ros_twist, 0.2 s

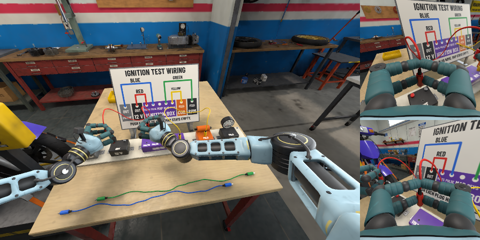R 599 68 206, 80 60 1, 60 -80 -2, 0, tips 19 -4 107, 19 7 108, -19 11 108, -19 -11 108. L 603 224 195, 91 -40 -3, -40 -91 -8, 0, tips 19 5 107, 19 -6 107, -19 -11 107, -19 11 107. Base. Camera 139 -11 593, 75 -11 -65, -15 -99 0

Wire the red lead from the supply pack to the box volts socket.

right_twist: {linear: {x: 0.046, y: 0.060, z: -0.125}, angular: {x: -0.05, y: 0.11, z: -0.28}}
right_gripper: {position: 0.000}
right_thumb: {thumb_x: 0.000, thumb_y: 0.000, thumb_z: 0.000}
right_index: {index_x: 0.000, index_y: 0.000, index_z: 0.000}
right_middle: {middle_x: 0.000, middle_y: 0.000, middle_z: 0.000}
right_ring: {ring_x: 0.000, ring_y: 0.000, ring_z: 0.000}
left_twist: {linear: {x: 0.041, y: -0.028, z: -0.112}, angular: {x: -0.07, y: 0.05, z: 0.15}}
left_gripper: {position: 0.000}
left_thumb: {thumb_x: 0.000, thumb_y: 0.000, thumb_z: 0.000}
left_index: {index_x: 0.000, index_y: 0.000, index_z: 0.000}
left_middle: {middle_x: 0.000, middle_y: 0.000, middle_z: 0.000}
left_ring: {ring_x: 0.000, ring_y: 0.000, ring_z: 0.000}
cmd_vel: {linear: {x: 0.000, y: 0.000}, angular: {z: 0.00}}
